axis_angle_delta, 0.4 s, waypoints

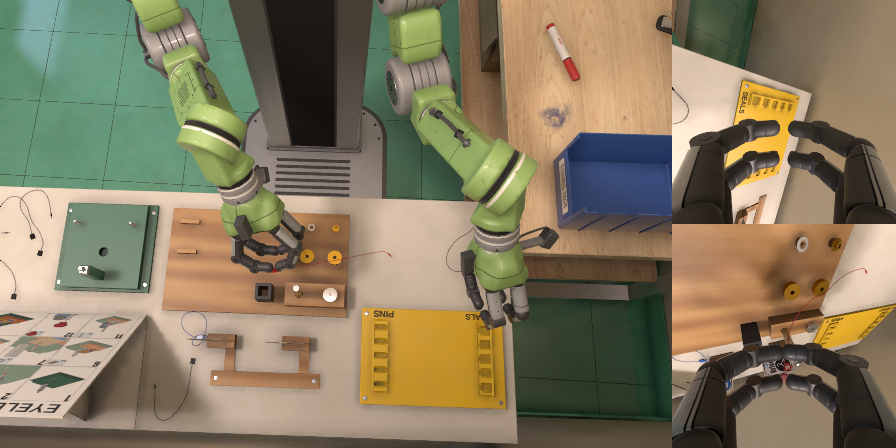R 434 -9 109, 53 31 -79, -9 95 31, 0, tips 18 -7 130, 18 6 130, -18 9 131, -18 -10 131. L 504 328 145, 57 18 -80, 77 23 60, 7, tips 18 11 130, 18 -12 130, -18 -12 130, -18 12 130. Base. Camera 595 89 976, -26 -1 -97, -3 100 0

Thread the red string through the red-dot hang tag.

right position: -0.2 0.8 0.0; rotation: 0.40 -0.10 0.91 0.1; thumb: 0.0 0.2 0.0; index: 0.0 -0.2 -0.1; middle: 0.0 -0.5 -0.2; ring: 0.0 0.5 -0.2
left position: -2.9 -3.9 -1.9; rotation: 0.17 0.69 -0.70 17.1; gripper: 0.1; thumb: 0.0 -0.3 -0.1; index: 0.0 0.5 -0.2; middle: 0.0 0.5 -0.2; ring: 0.0 -0.5 -0.2
base: 0.0 0.0 0.0
